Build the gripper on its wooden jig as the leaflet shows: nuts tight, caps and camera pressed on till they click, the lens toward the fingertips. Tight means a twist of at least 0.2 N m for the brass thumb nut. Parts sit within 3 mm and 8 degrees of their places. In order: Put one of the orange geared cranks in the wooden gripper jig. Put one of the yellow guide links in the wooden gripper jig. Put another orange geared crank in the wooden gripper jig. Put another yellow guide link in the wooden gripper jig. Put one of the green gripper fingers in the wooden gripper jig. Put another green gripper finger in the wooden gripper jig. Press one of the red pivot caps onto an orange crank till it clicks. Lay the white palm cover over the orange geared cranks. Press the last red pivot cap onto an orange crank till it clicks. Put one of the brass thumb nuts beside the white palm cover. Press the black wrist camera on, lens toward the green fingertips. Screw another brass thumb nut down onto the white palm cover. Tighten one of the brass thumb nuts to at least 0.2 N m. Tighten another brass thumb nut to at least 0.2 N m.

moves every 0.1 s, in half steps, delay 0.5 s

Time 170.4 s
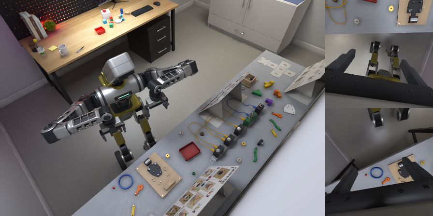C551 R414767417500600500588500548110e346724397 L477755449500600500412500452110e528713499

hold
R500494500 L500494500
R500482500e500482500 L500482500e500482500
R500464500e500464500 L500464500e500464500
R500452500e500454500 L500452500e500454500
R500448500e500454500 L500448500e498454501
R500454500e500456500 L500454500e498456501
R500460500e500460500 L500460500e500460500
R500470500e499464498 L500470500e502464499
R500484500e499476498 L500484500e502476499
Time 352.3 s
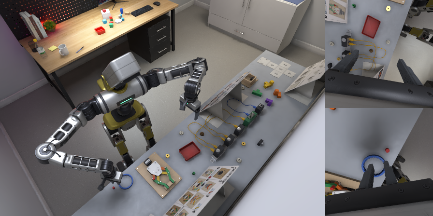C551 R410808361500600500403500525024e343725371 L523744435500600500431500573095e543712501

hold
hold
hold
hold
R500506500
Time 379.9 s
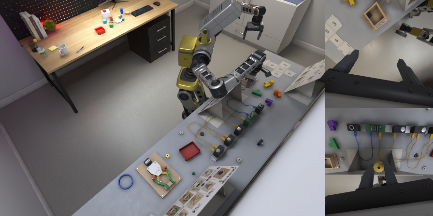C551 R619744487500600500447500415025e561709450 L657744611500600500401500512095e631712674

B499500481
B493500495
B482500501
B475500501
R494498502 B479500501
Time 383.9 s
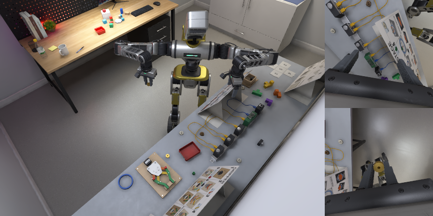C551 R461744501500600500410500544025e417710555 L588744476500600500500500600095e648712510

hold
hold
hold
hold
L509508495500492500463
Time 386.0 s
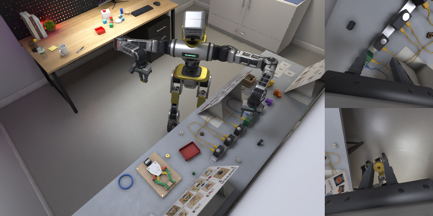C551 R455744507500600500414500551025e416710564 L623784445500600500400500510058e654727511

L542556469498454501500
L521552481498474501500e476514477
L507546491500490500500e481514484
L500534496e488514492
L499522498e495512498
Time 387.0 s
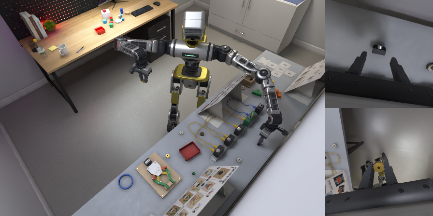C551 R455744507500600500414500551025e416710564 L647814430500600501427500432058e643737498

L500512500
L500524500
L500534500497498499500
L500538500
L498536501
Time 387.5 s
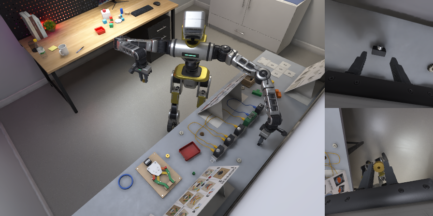C551 R455744507500600500414500551025e416709564 L647814430500600500426500432058e643737498

L498528501
L500518500
hold
hold
hold
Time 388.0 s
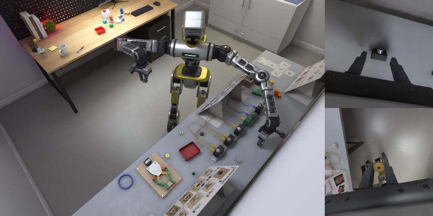C551 R455744507500600500414500551025e416709564 L647823430500600500427500432058e641741497

L500500500500500500460
L500500500500500500460
L500500500500500500460
L500500500500500500490
L500500500500500500490
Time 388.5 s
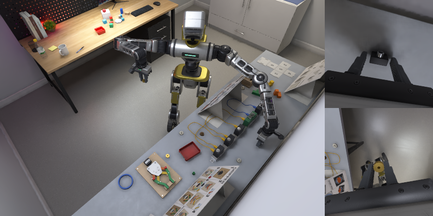C551 R455744507500600500414500551025e416709564 L646825430500600499427500432058e640742497

L500500500500500500490
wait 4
L500490500
L500474500
L500452500
L500432500
L498416501
L493412503
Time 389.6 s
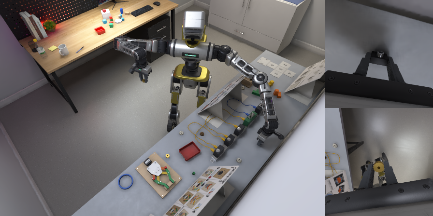C551 R455744507500600500414500551025e416709564 L646824430500600499427500432039e640742497

L476424505e515466511
Re499496503 L454446509e510470509
L425472516
L403488520
L386496522
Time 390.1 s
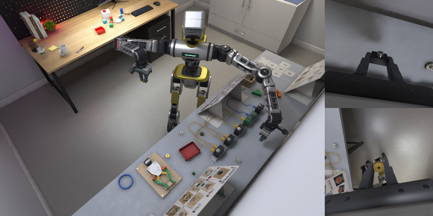C551 R455744507500600500414500551025e416709564 L645804430500600499427499432039e646734501

L378500522503500501500
L378500522e474490476
L378500522
L377500525
L377500525
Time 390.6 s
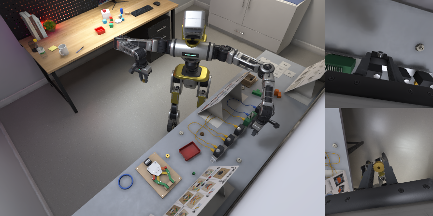C551 R455744507500600500414500551025e416709564 L621798435501600499427500432039e647729502

L379500524e449496461
L378500522e443492462
L378500522e434492461
L378500522e428496463
L378500522e420502464
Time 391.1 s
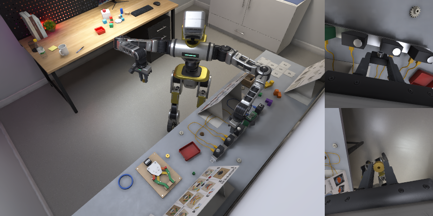C551 R455744507500600500414500551025e416709564 L588798442501600500427500432039e638728494

L379500524e413500469
L379500524
L380498522
L392498519
L411500519
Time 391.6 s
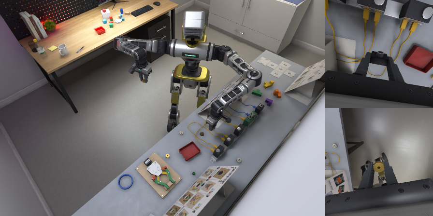C551 R455744507500600500414500551025e416709564 L555798448501600500427501432039e619727483

L437500513
L462500508e466494500
L484500502e483492500
Le496500500
hold
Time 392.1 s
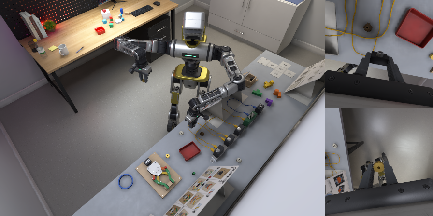C551 R455744507500600500414500551025e416710564 L529798453501600500427501431039e594729479

hold
hold
B497500494
B493500484
B487500472
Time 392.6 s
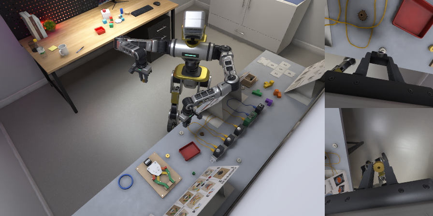C551 R455744507500600500414500551025e416709564 L524798454500600500427500432039e590728479

L497498503 B482501461
R499500503 B478501450
B474501442
R499500503 L498500501 B471502435
B468502429
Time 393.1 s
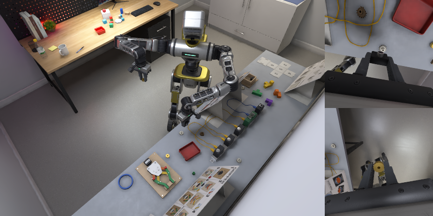C551 R452744515500600500417500556025e416709572 L517798459500600500423500436039e586728479

B466502424
R501498502 B465503422
B465503421
B466503423
B467502426
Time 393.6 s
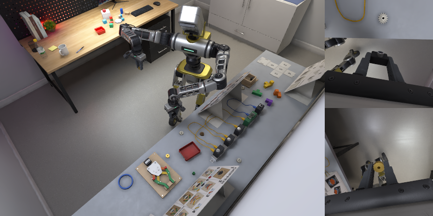C551 R445744553500600500433500574025e423709614 L495798483500600500410500456039e567728485

B469502431
B472501437
B476501445
B480501455
R499500496 B484501465
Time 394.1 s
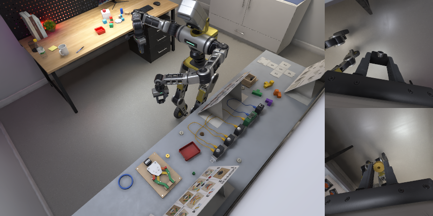C551 R448744595500600500454500589025e445709664 L478798514500600500402500481039e547728499

L501500497 B489500476
L501500497 B495500488
R499502496 B501500497
B508500500
R499500498 B515500500
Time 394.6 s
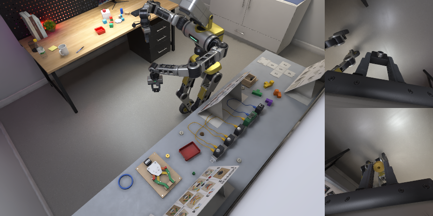C551 R458744626500600500473500596025e468709693 L471798541500600500400500501039e536728511

B523500500
L499502498 B531500500
B538500500
B544500500
B550500500
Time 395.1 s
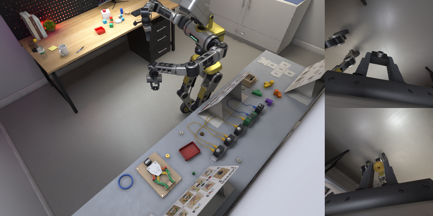C551 R455744625500600500474500597025e468709694 L467798540500600500400500502039e532728511

B556500500
B560500500
B564500500
B567500500
B570500500
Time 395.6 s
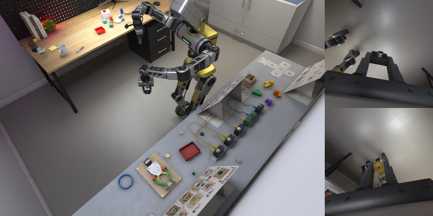C551 R435744613500600500474500597025e449709683 L447798528500600500400500502039e514728500

B571500500
B572500500
B571500500
B570500500
B569500500
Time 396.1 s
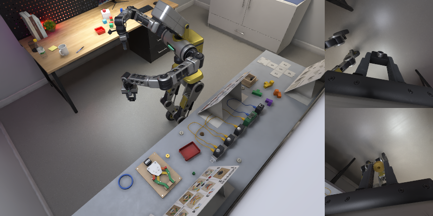C551 R407744597500600500474500597025e419709665 L419798511500600500400500502039e483728482

B566500500
B563500500
B558500500
B553500499
B547500499
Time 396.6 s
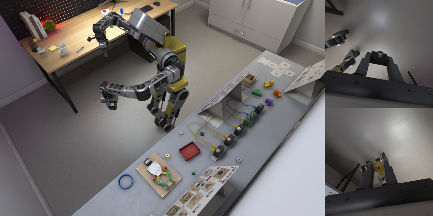C551 R371744575500600500474500597025e386709645 L383798490500600500400500502039e450728463

B542500500
B535500501
B528500500
B520500500
B512500500
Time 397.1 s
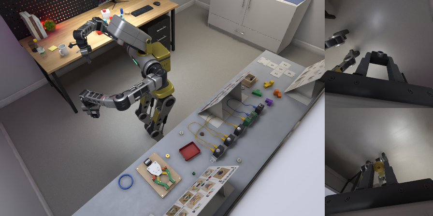C551 R346744561500600500475500597025e360709630 L357798475500600500400500502039e424728447

B505500500
B502500504
B503500511
B505500520
B508500528
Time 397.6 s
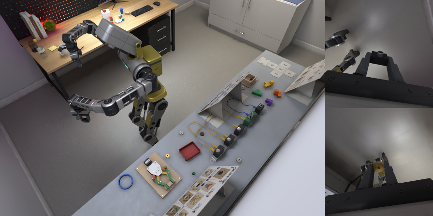C551 R335744554500600500474500597025e348709623 L347798469500600500400500502039e412728440

R499500498 L501500497 B510500535
B512500542
B514501550
B516501557
R501500497 B517501562
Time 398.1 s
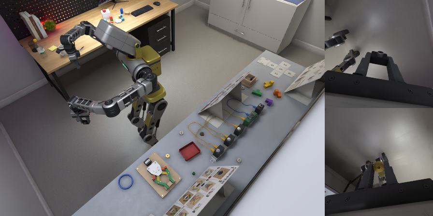C551 R334744547500600500469500595025e342709616 L350798463500600500400500497039e416728437

B518501567
B520501571
L502500499 B521501575
R499500498 B522502579
B522502581
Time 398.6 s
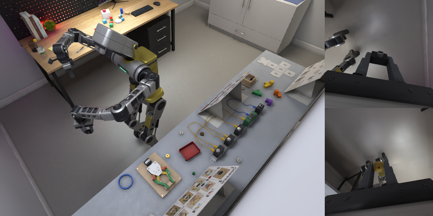C551 R329744517500600500449500586025e324709589 L364798438500600500403500475039e431728428

B522502582
B522502583
B523502583
L502500499 B523501582
B522501581
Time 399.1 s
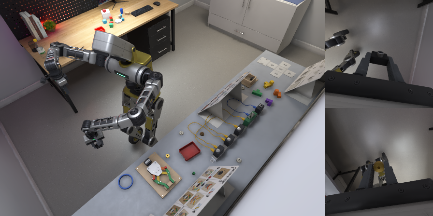C551 R333744476500600500427500568025e308709545 L390798411500600500414500448039e457728421

B521501578
B520502575
B519502570
B518501566
B517500560
